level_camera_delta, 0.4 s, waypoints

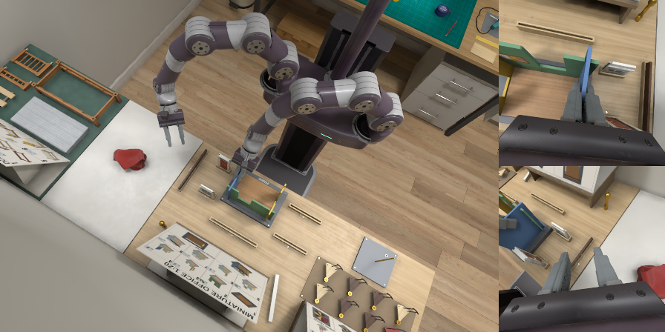R -188 1112 539, 17 71 -69, -97 -1 -25, 40. L 60 1189 425, -27 83 -49, -87 0 49, 9. Base. Camera 1329, 8 92 37, 100 -9 0

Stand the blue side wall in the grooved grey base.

R500500500500500500500 L500509500500500500491 B500500500
